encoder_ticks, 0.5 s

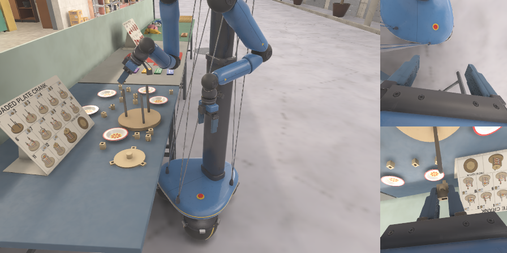R joints -37 -11 135 -40 -107 57, 391 -149 233, 50 -38 -78, 61 79 1, 22. L joints 0 -54 134 0 -80 0, 115 216 62, 0 0 -100, 0 100 0, 94. Torso joints 716. Base. Camera 776 1077 681, -47 -73 -50, -84 54 1
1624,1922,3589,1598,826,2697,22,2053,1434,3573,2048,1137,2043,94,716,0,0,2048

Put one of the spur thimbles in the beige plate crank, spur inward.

1615,1912,3576,1601,843,2708,15,2050,1434,3573,2048,1137,2046,94,716,0,0,2048
